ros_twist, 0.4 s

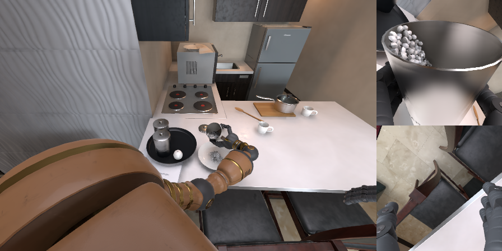R 700 -236 1114, 0 0 -100, 0 100 0, 126, tips 0 -75 145, 23 74 147, 0 74 147, -23 74 147. L 697 412 1053, 22 96 -19, 71 -2 71, 85, tips 0 51 145, 23 -48 147, 0 -51 147, -23 -52 147. Camera 111 63 1643, 54 56 -63, 72 -70 0

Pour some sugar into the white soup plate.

right_twist: {linear: {x: 0.000, y: 0.000, z: 0.000}, angular: {x: 0.00, y: 0.00, z: 0.00}}
right_gripper: {position: 0.126}
right_thumb: {thumb_x: 0.000, thumb_y: 0.000, thumb_z: 0.000}
right_index: {index_x: 0.000, index_y: 0.000, index_z: 0.000}
right_middle: {middle_x: 0.000, middle_y: 0.000, middle_z: 0.000}
right_ring: {ring_x: 0.000, ring_y: 0.000, ring_z: 0.000}
left_twist: {linear: {x: -0.126, y: 0.137, z: 0.030}, angular: {x: -0.03, y: 0.62, z: 0.32}}
left_gripper: {position: 0.070}
left_thumb: {thumb_x: 0.000, thumb_y: 0.000, thumb_z: 0.000}
left_index: {index_x: 0.000, index_y: 0.000, index_z: 0.000}
left_middle: {middle_x: 0.000, middle_y: 0.000, middle_z: 0.000}
left_ring: {ring_x: 0.000, ring_y: 0.000, ring_z: 0.000}
